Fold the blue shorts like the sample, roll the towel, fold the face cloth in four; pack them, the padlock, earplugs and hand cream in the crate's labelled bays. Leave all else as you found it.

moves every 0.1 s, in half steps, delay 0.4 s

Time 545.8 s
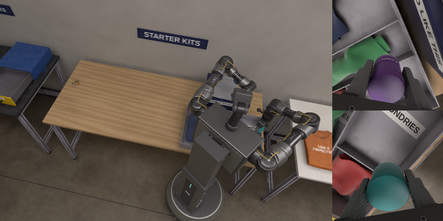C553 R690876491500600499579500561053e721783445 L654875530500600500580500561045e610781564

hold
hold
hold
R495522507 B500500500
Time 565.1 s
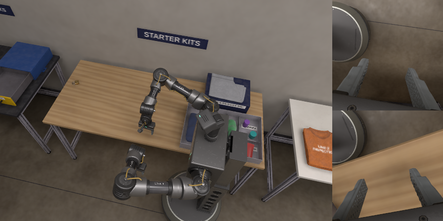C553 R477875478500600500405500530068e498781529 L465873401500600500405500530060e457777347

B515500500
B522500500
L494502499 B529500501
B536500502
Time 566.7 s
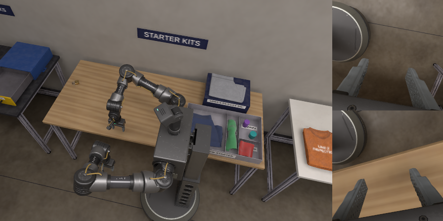C553 R417875485500600500404500527068e433781538 L408872408500600500404500526060e399777355

B576500500
B576500500
B572500500
B569500501
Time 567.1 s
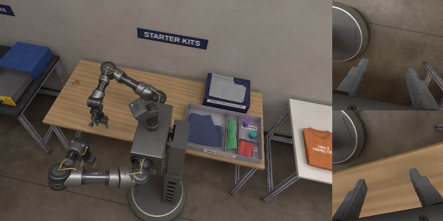C553 R390875490500600500404500527068e409781542 L381872413500600500404500526060e375777359

B567500501
B563500501
B558500500
B552500500
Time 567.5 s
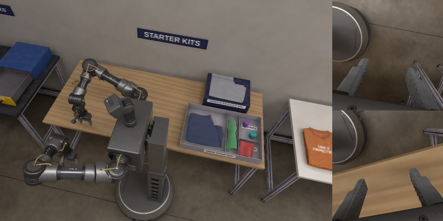C553 R356875497500600500404500527068e372781549 L347873420500600500404500526060e338777366

B548500500
B541500501
B535500500
B528500500
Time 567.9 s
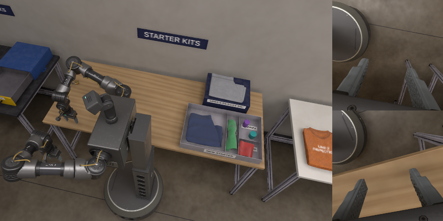C553 R331875501500600500404500527068e348781553 L322873424500600500403500526060e315777370

B521500500
B514500500
B508500500
B505500494
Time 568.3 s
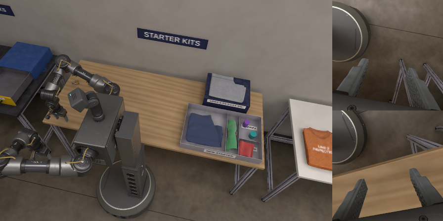C553 R316875504500600500404500527068e336781556 L308873427500600500403500526060e303777372

B510500482
R502500502 B519499465
B528499450
L493504509 B535498439
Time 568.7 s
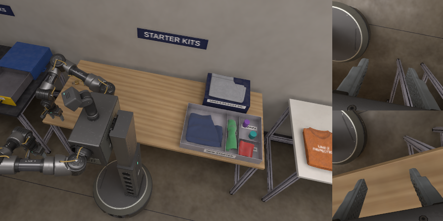C553 R310875505500600500404500526068e329781557 L301873428500600500403500526060e296777373

R497502506 B541498432
L499500504500502500500 B543497427
L502498500 B543497426
B541497429
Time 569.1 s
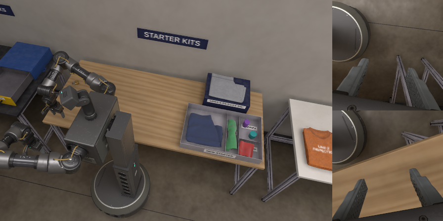C553 R310874515500600500406500535068e333781565 L294872438500600500406500534060e284777385

R502500502 B537498438
B530498449
R501498496 B522499463
L503498494 B512500479
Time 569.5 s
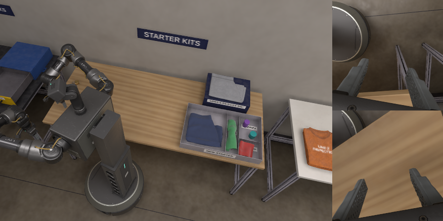C553 R310875543500600500417500555068e345781589 L277873473500600500417500555060e253777427

L503498492
R501496492 L501498490
hold
hold
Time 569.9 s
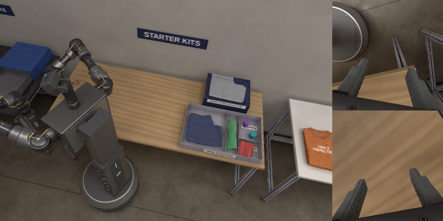C553 R312875560500600500424501565068e352781598 L271873494500600500424500566060e243777446

L499500504
hold
hold
hold
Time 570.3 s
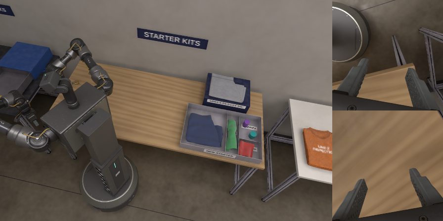C553 R313875559500600500425500566068e353781598 L271872494500600500425500566060e242777447

hold
hold
R496500542500506500495
R493500582500514500500
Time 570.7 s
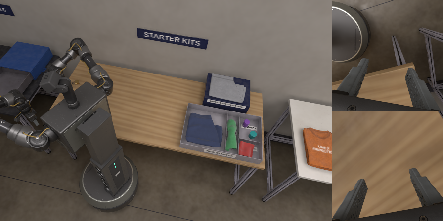C553 R313875560500600500425500566068e353781598 L271872495500600500425500566060e242777448

R494502604500518500497
R494504602500518500500
R495506600500518500500
R493508598500518500500
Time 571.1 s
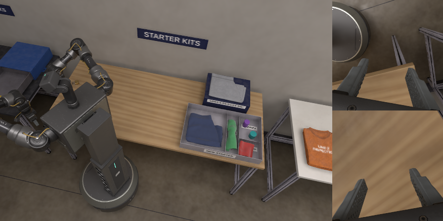C553 R312875565500600500427500568063e357782601 L271872494500600500425500566060e242777448

R491512596502516500500
R492516594502516500500
R494522590502518500500
R495526586502518502500
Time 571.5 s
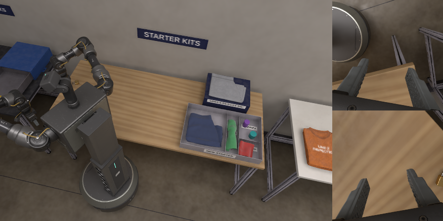C553 R311876586501600499436501577060e364784606 L271872495500600500425500566060e242777448

R493534582502518502500
R495542580502516500500
R494550574500518500500
R495556570500518500500
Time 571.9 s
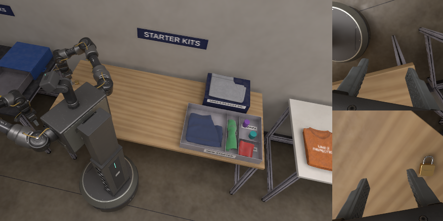C553 R309879602501600500445501583060e365786607 L271872494500600500425500566060e242777448

R493564566502520500500
R494564558502518500500
R495542536
R498516514502504502500
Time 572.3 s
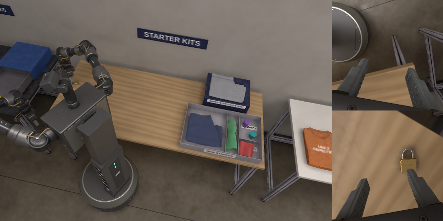C553 R308888621500600499457501590060e361796606 L271872494500600500425500566060e242777448

hold
hold
hold
R504534499500500500496
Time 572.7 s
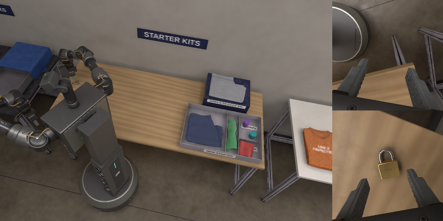C553 R307899631500600499466501594060e356803603 L271872495500600500425500566060e242777448

R508564497
R509566495
R502540500
R500526500
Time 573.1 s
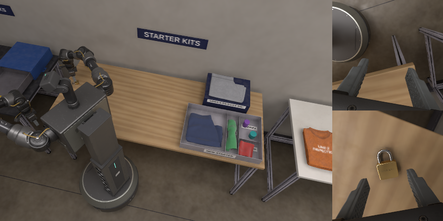C553 R307899631499600500466500594060e357804603 L271872494500600500425500566060e242777448

R500522498
R498514498
hold
hold
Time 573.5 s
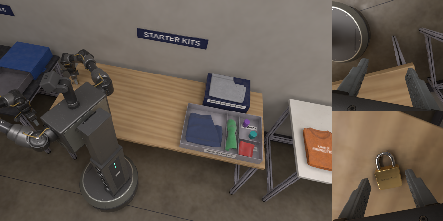C553 R309910630500600500466500594056e356811602 L271872495500600500425500566060e242777448

R502500500
hold
R500500500500500500494
hold
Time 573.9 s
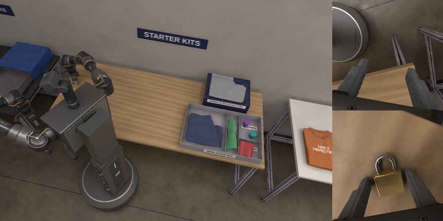C553 R308913630500600500466500594056e355813601 L271872495500600500425500566060e242777448

hold
R500498500500500500494
hold
R500498500500500500494
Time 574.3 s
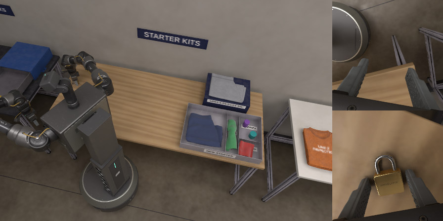C553 R309913630500600500466500594050e355813601 L271872495500600500425500566060e242777448

hold
R502500500500500498494
hold
R500500498500500500500
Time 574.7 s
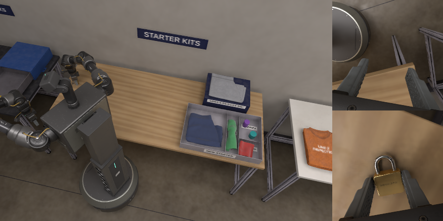C553 R308913630500600500466500594040e355813601 L271872495500600500425500566060e242777448

hold
hold
hold
R499464494
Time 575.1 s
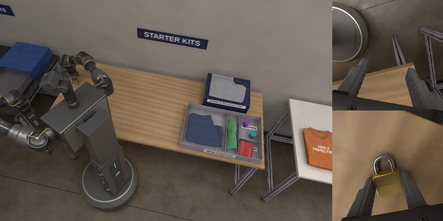C553 R309913630500600500466500594039e355813601 L271872494500600500425500566060e242777448

R496428485
R493408475
R497418461
R496426451
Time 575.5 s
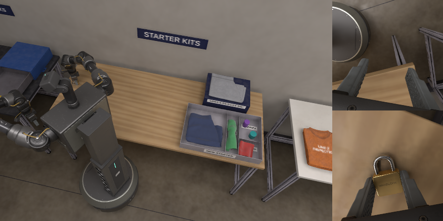C553 R309912630500600500466500594039e355813601 L271872495500600500425500566060e242777448

R498436441e517446508
R497446429
R496452421
R498460411
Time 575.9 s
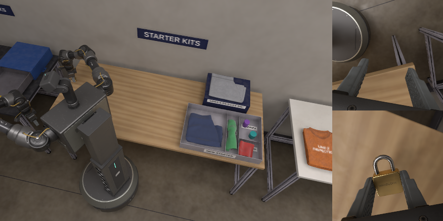C553 R308896624500600501466499594039e360801605 L271872494500600500425500566060e242777448

R499462405
R500468397
R498470393e476464481
R498474391e469462476
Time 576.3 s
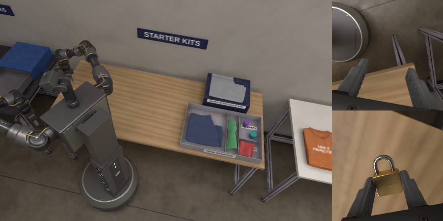C553 R307885610500600500466499594039e363792607 L271873495500600500425500566060e242777448

R500476395e467474475
R499484431e478490485
R500494472e489496492
hold
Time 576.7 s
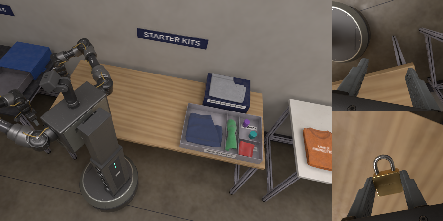C553 R307878586500600501466499594039e360785604 L271873495500600500425500566060e242777448

hold
hold
B497500504
B490500515
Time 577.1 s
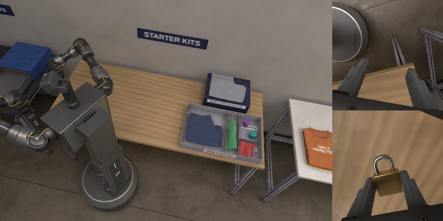C553 R307876577500600500466500594039e357784602 L271872494500600500425500566060e242777448

B479499533
R503496494 L503498494 B469498551
R501494490 B460498565
L504496488 B455497571
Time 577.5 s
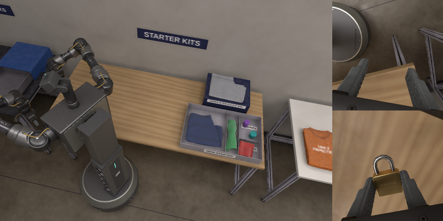C553 R307876577500600500466500594039e357783602 L271873494500600500425500566060e243777447

B453497574
B453496574
B458497566
L500500502 B464498555
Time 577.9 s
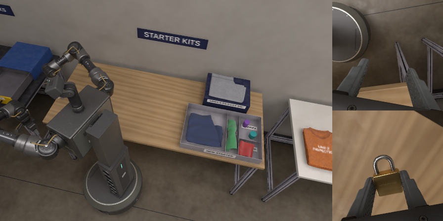C553 R302876557500600500453500588039e350784591 L279873470500600500416500555060e255777424

B474498539
L497502506 B485499523
R497502506 B493499507
R497504508 L495502507 B493499498
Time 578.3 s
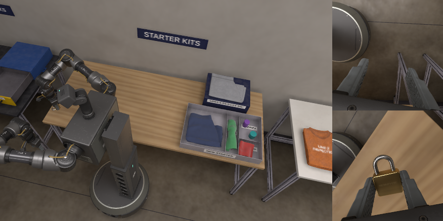C553 R300876530500600500436500577039e339784572 L295872440500600500407500537060e280777389

B487499498
B478499498
B470499498
B462499497
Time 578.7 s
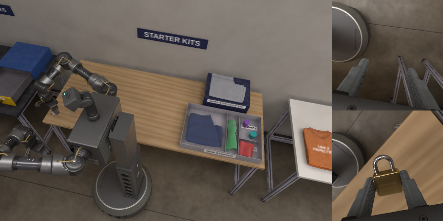C553 R301876522500600500432500573039e337784564 L301872432500600500405500532060e292777378

B456500497
B449500496
B444500497
B437500499
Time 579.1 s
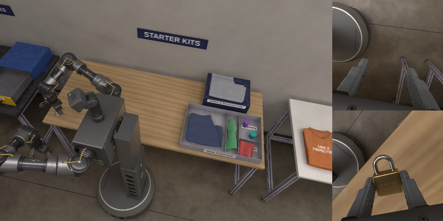C553 R313876519500600500432500573039e349784562 L312872429500600500405500532060e304777375

B434500499
B429500499
B427500499
B426500499
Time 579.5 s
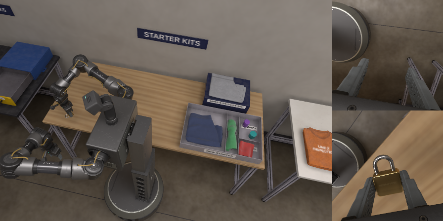C553 R335877515500600500432500574039e372784557 L334872425500600500405500532060e326777371

B424500499
R500498500 B423500499
B424500498
B425500498
